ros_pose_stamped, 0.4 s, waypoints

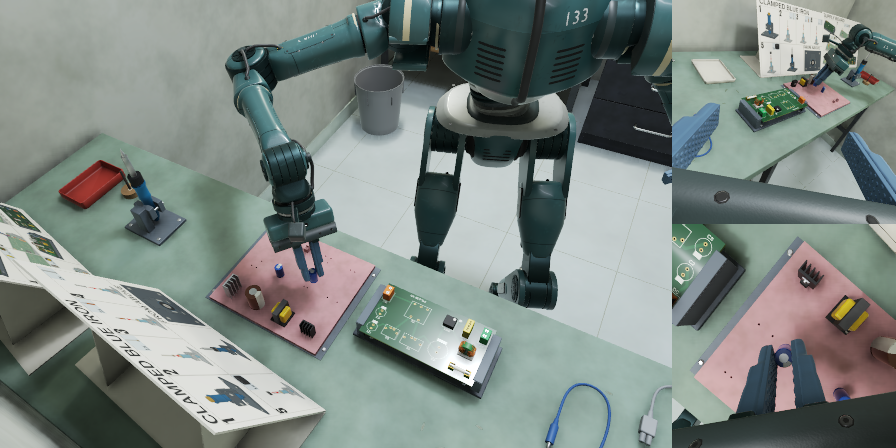R 481 -337 863, 27 17 -95, 54 -84 1, 15. L 423 218 1039, 37 -90 -24, -91 -40 10, 110. Base. Camera 970 -136 1562, -64 -19 -74, -20 98 -8
right_pose: {position: {x: 0.4812, y: -0.3374, z: 0.8633}, orientation: {x: -0.946, y: -0.280, z: -0.156, w: 0.042}}
right_gripper: {position: 0.0146}
left_pose: {position: {x: 0.4235, y: 0.2182, z: 1.0392}, orientation: {x: 0.674, y: -0.407, z: 0.494, w: 0.369}}
left_gripper: {position: 0.1100}
base: {forward: 0.0000, left: 0.0000, turn_left: 0.000}

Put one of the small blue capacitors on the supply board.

right_pose: {position: {x: 0.5073, y: -0.2929, z: 0.8723}, orientation: {x: -0.985, y: -0.044, z: -0.165, w: 0.002}}
right_gripper: {position: 0.0000}
left_pose: {position: {x: 0.4235, y: 0.2183, z: 1.0392}, orientation: {x: 0.674, y: -0.407, z: 0.494, w: 0.369}}
base: {forward: 0.0006, left: 0.0000, turn_left: 0.000}
